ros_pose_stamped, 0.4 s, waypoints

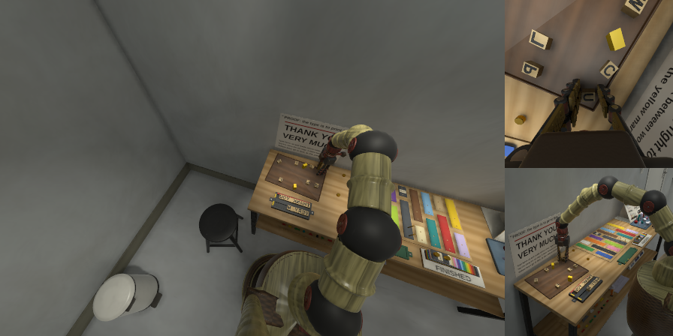R 724 -58 36, 0 0 -100, 95 32 -1, 33. Base. Camera 50 209 960, 52 14 -84, 26 -96 0
pose: {position: {x: 0.7244, y: -0.0581, z: 0.0355}, orientation: {x: -0.582, y: -0.814, z: 0.003, w: 0.001}}
gripper: {position: 0.0331}
base: {forward: 0.0000, left: 0.0000, turn_left: 0.000}

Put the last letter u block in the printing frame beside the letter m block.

pose: {position: {x: 0.7238, y: -0.0582, z: 0.0353}, orientation: {x: -0.582, y: -0.814, z: 0.002, w: 0.000}}
gripper: {position: 0.0148}
base: {forward: 0.0002, left: 0.0001, turn_left: 0.000}
